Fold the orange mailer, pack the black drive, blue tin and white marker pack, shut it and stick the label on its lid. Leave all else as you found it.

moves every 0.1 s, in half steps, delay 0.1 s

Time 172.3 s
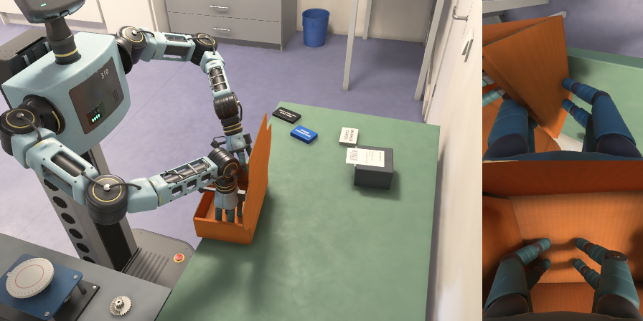C542 R471742455500600502528498596033t519476631i519525631m481524631r481473631e407675415 L484736498523585453537537585006t518506629i519484628m481485629r481506629e449675595

Rm500501501r500506500 L498520498
Rr500506500 L498524498
Ri500499501 L498524498
Rr500507500 L498528498
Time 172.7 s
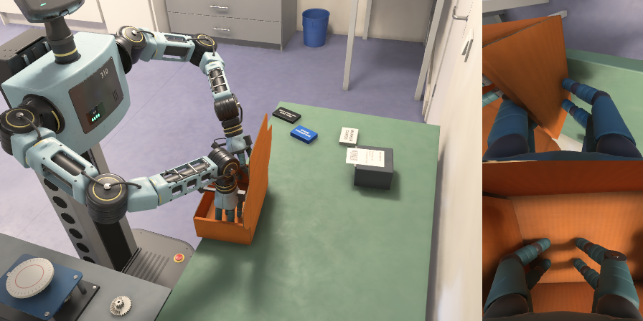C542 R471742455500600501528499596035t519475631i519526631m481525631r481473631e407675415 L484738498523584452537538585005t518505628i519484628m481484629r481505629e449676595

Ri500498501 L498528498t500480488m500529482
Li500527486m500530482r500470478
hold
Rr500507499
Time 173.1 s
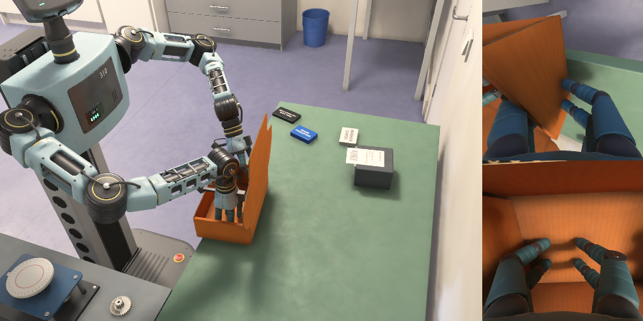C542 R471742455501600500528499596035t519475631i519526632m481525632r481474632e407675415 L484738498523584452537538585005t518504628i519483628m481484629r481504628e449676595

Ri500497500
hold
Ri500497500
Rm500501499
Ri500496500
hold
Rm500499500 L496526496498504500500t500485492i500521491m500524488r500477485
Rm500499500 L498520496t500495498i500507498m500509497r500492496
Rt500500501 L499512494t500501500i500499500m500499500r500501500
Ri500495500 L499502494t500503500i500497500m500497500r500503500
L499490494498504500500t500505500i500496500m500495500r500505500
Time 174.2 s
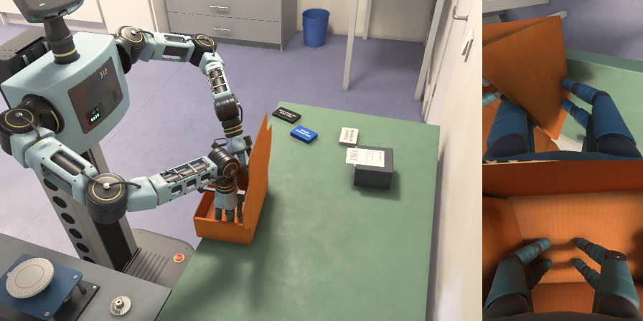C542 R471742455500600500528499596035t519475631i519526631m481525631r481475631e407675415 L484738498523585452537538585008t518506628i519482628m481483629r481506628e449676595

L499476494t500524502i500481502m500481501r500524502
R496516496500498500500i500495500r500503500 L499460494506500501500t501539501i500464502m500470501r500542501
R496504496 L494442495520494502500t501536501i500473503m500476501
R496486496500496500500r500502500 L491428493534490504500t500518500i500487501m500488500r500521500
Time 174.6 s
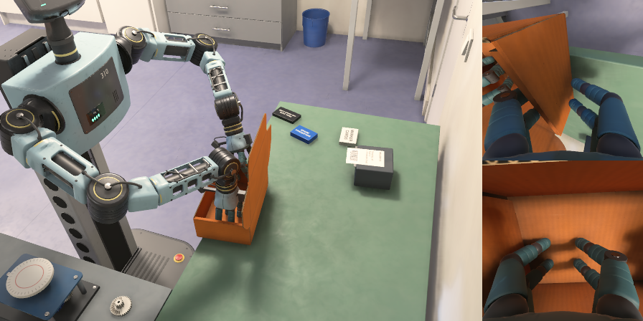C542 R471742455500600500528500596035t519475631i519526631m481525631r481477631e407675415 L484736497522584451538539584031t518520630i519472629m481473630r481518630e450675595

R496452496t499499500 L483416494546486505500t500503501i500502500r500505500e547468439
R492416497500496498500r500499500 L474408501553486508500
R480382496500496498500i500501500r500496500e497450468 L466412533558490518500
R467366492t501500500i500503500e490444459 L469424569557496528500
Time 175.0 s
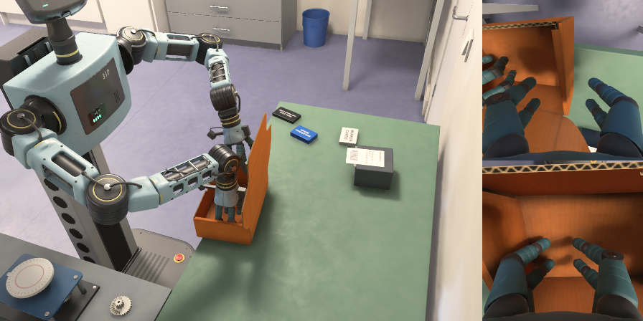C542 R471737454499600500527500596031t518475631i519522631m481525631r481479631e407673413 L483724497522593471532521592074t519544631i519455631m481456631r481545630e455671588

R460360480498498496500t501500500 L490450612547506535500
R459360468495500489500 L515472644532514536500
R465366452492502481500 L535490661519520526500
R468372440491504475500 L547500664510522515500
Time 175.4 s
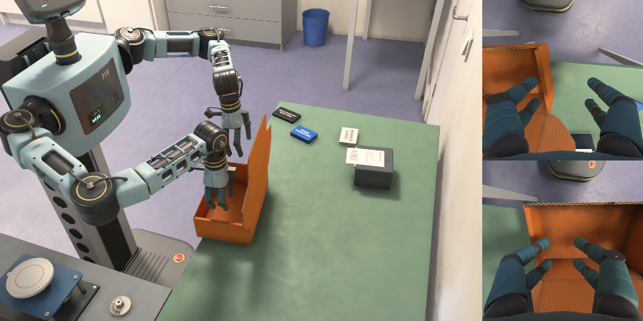C542 R467719452502600500525499597033t519475631i519524631m481525631r481476631e404664406 L480715508510599494530502595072t519544631i519456631m481456631r481544631e457665588

R470376426489506469500 L555504661505524507500
R469380414489506467500 L562508657504524502500
R466386400488506464500 L570510654502524500500
R463390390488506464500 L576514651502524500500
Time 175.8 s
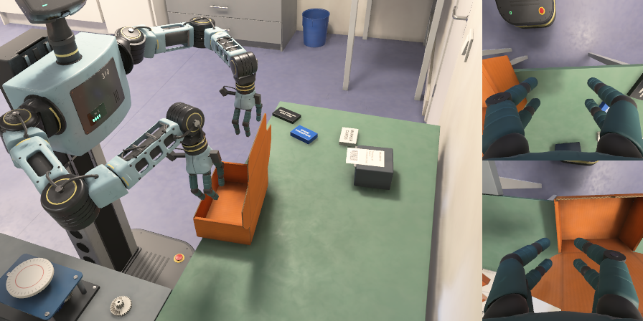C542 R462696441519598494528500596034t519475631i519524631m481525631r481475631e395657396 L489714537500600499543501590072t519544631i519456631m481456631r481544631e449661603

R461394377488506464500e390460440 L585516648502524500500
R458398367488506464500 L591518644502524498500
R455404354488506464500 L600520641502522498500
R452410344488506464500 L606522638502522498500e518502482
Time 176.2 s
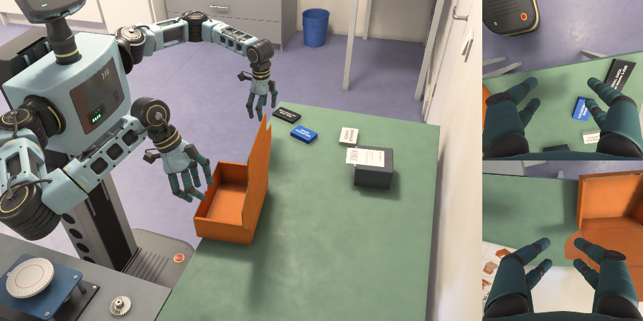C542 R457679423538592488531500595034t519475631i519525631m481525631r481475631e378651386 L502717560499600499555501583072t519544631i519456631m481456631r481544631e443658609

R450418332488506464500 L609524630502522498500e534508463
R449424322488506464500 L604524616502522496500e541508452
R446434309488506464500 L574518582
R446440309487506466500
